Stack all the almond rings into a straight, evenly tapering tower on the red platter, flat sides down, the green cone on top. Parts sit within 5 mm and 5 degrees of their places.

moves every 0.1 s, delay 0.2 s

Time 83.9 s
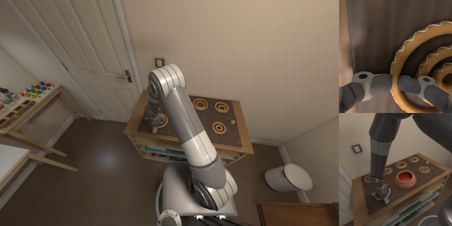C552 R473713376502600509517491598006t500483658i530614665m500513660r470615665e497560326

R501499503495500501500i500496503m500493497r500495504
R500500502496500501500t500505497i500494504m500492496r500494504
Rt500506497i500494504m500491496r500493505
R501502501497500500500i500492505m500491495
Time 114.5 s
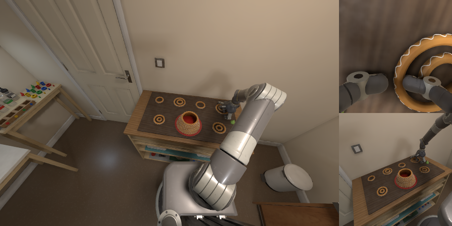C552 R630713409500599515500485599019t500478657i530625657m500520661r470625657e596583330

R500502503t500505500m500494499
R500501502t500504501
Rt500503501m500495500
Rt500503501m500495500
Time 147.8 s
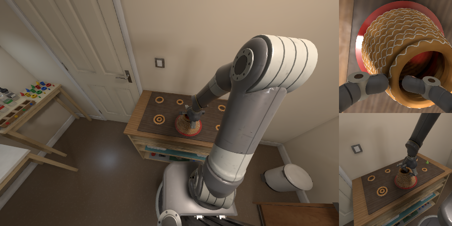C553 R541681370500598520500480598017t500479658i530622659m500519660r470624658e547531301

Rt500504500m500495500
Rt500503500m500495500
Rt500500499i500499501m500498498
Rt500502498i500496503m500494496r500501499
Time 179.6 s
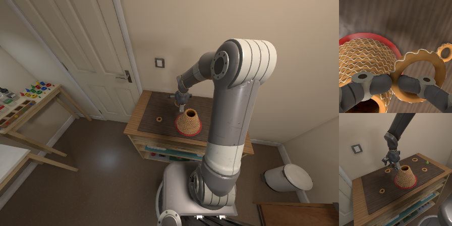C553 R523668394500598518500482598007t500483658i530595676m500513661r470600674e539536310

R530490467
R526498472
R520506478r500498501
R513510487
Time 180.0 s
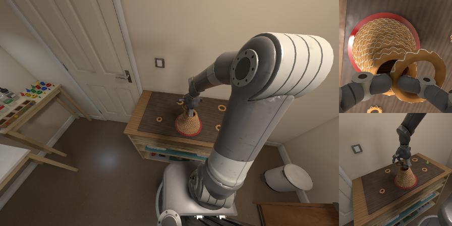C552 R537662379500598518500482598007t500483658i530595676m500513661r470596676e543528294

R506510494
R502506498
hold
R500500500
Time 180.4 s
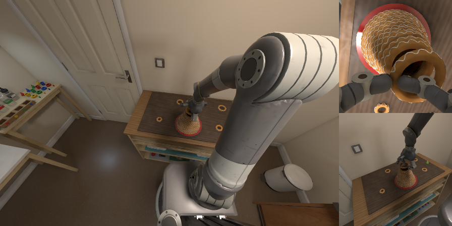C553 R542666373500598517500483598007t500483658i530595676m500513661r470595676e544527291

hold
R500501500
R500505500
R499510500
R499512500
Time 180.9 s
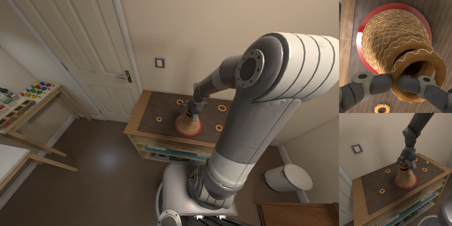C553 R542666373500599517500483599007t500483658i530595676m500513661r470595676e544527292

R500511500
R500508500
R500505500t500504498m500492495
Rt500501499m500497498
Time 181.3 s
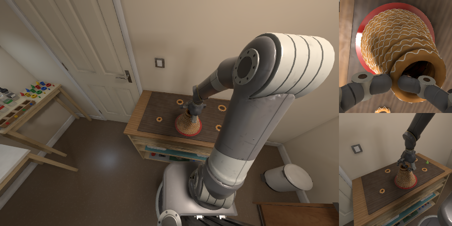C553 R541671373500599517500483599007t500483658i530595676m500513661r470595676e545529296

Rt500499500m500501500
Rt500498500m500502500
Rt500496500m500504500
Rt500495500i500502499m500506500r500502499
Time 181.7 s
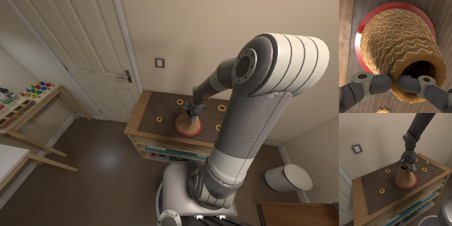C553 R541672373500599517500483599008t500483658i530595676m500513661r470595676e545529297

Rt500497500i500515492r500515492
Rt500499500i500517491r500520488
R500498500i500516490r500520487
R500496500i500515489m500500499r500515489
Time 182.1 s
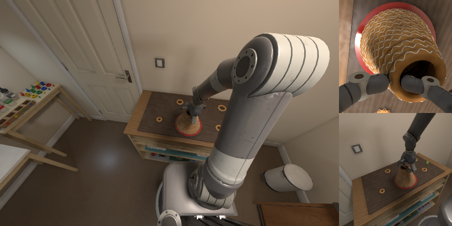C553 R541672373500599517500483599017t500478658i530599674m500519661r470599674e545529297

R500492500i500513490r500510492
R500488500r500506495
R503486502i500505496r500504497
R509484505
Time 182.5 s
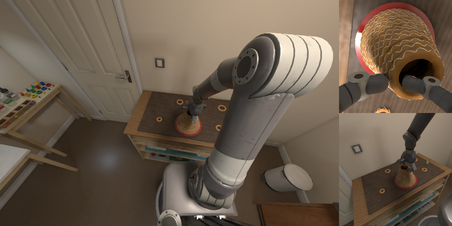C553 R541670373500599517500483599018t500478658i530619661m500519660r470621660e545529295

R519488510
R529495515
R537504520
R541510523499500500500
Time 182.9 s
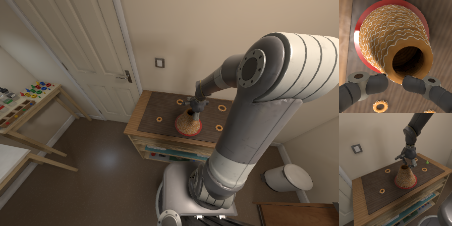C552 R546664376500598517500483598018t500478658i530624657m500519660r470625657e546528292

R542515523
R541518523499500500500
R540520522498500500500
R540521522498500500500e527523527
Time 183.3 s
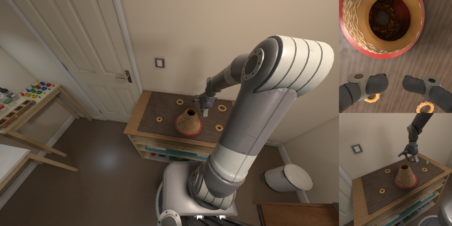C553 R563668385500599516500484599018t500478658i530624657m500519660r470625657e554533302

R540522522498500499500e527525525
R540522521498500499500e524526525
R539523521498500500500e521528525
R539523522498500500500e521530524
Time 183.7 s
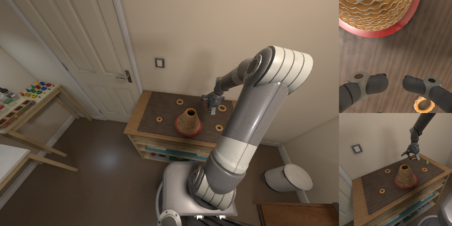C553 R581677395499599512500488599018t500478658i530624657m500519660r470625657e566543314

R539523522498500499500e521532522
R539523521499500499500
R539522521499500499500
R540521522
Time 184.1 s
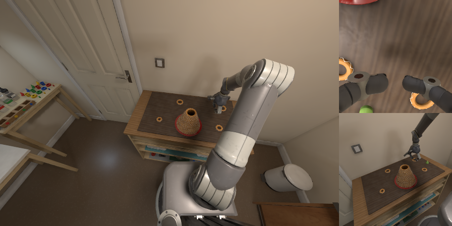C553 R599688404499600507499493600018t500478658i530624657m500519660r470625657e576557325

R538520521500500500500
R536519520500500500500
R532516518
R526512514
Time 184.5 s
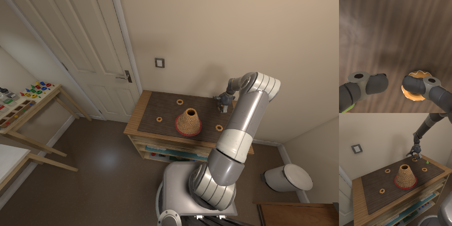C553 R616697413499600505499495600018t500478658i530624657m500519660r470625657e585574333

R518509510
R511507506
R506505503
hold
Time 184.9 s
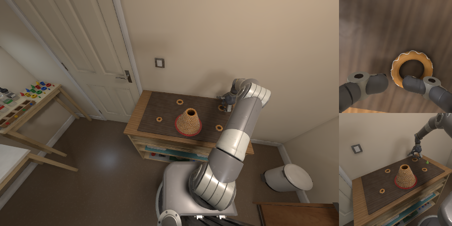C553 R628703420499600505499495600018t500478658i530624657m500519660r470625657e589589338

hold
hold
R499508500
R500517499
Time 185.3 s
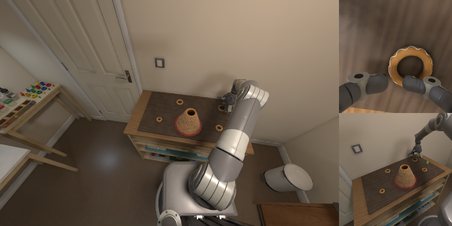C552 R630704420499600505499495600018t500478658i530624657m500519660r470625657e590591338

R500519499
R500515500
R500511499
R500509500
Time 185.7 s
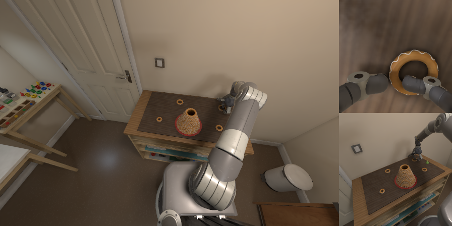C553 R629710420499600505499495600018t500478658i530624657m500519660r470625657e590594339

R500506500
R500504500t500504500m500496500
Rt500505500m500495500
R500501501
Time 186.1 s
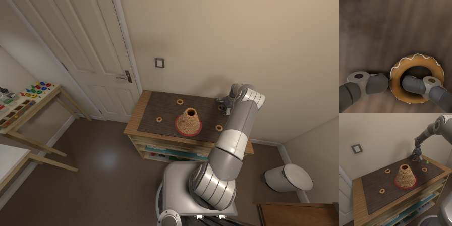C553 R629714420500600505499495600018t500478658i530624657m500519660r470625657e591597339

Rt500504500m500495500
R499501501t500498500m500499500
Rt500499500i500499501m500498499
R500501500t500501499i500495505m500496497r500497503
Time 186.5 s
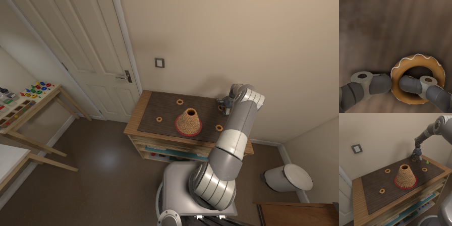C552 R630715420500600505499495600009t500483657i530624657m500515660r470625657e591597340

Ri500493506r500494505
Rt500503499i500492506m500496498r500493506
Ri500494504r500494505
Ri500494504r500494504
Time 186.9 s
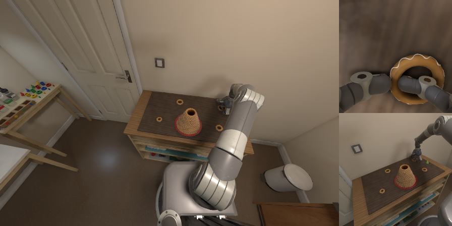C552 R629715420500600505499495600008t500482657i530620661m500513659r470622660e591598340

R500500500i500493504r500497502
R500498500i500494504m500496499r500497502
R500495500r500495503
R500492500
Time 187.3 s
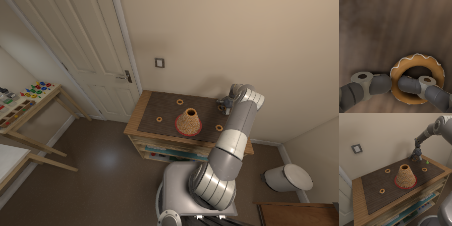C553 R630715420500600505499495600008t500483657i530612667m500513659r470614665e591597340

R500489500
R500486500t500503499r500498502
R499484499
R493484496t500504499i500497502m500495498r500496502
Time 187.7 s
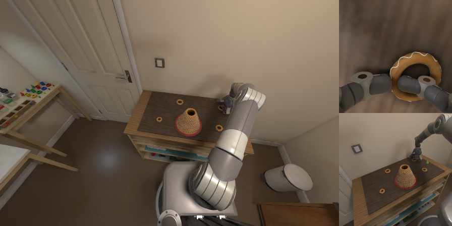C553 R629712420500600505499495600007t500483657i530608669m500513660r470609668e590595339

R485485492501500500500i500495503m500494497r500497501
R476484488504500500500t500504498i500493504m500493497r500496502
R470481483505500500500t500505498i500492504m500492497r500493504
R464478480504500500500i500493504r500492504
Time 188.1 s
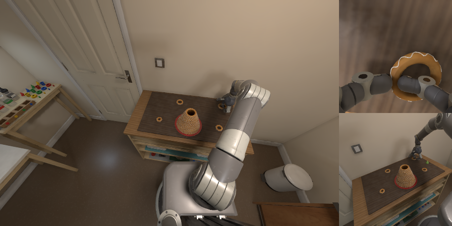C553 R626705419500600506499494600006t500483658i530606671m500513660r470606671e589587337

R461476479502500500500i500495503m500492496r500493504
R460475479t500505497i500496502r500495502
R460474479500500501500
R461473479
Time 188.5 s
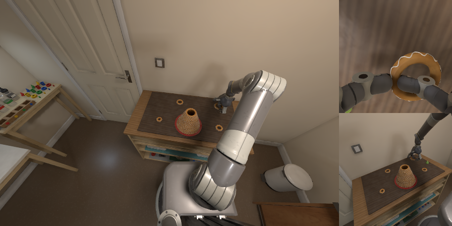C553 R611696411500599513499487599006t500484658i530598675m500513660r470598675e583566329

R461473479
R461473480
R461473480
R461474480
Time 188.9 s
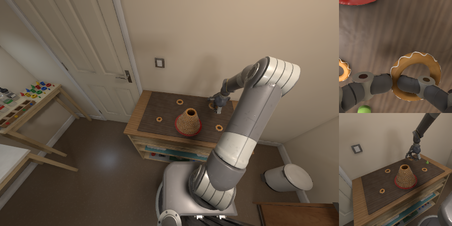C552 R594684401500599514499486599006t500484658i530595676m500513660r470595676e572550320

R461474480
R460475480
R460476479
R459477478
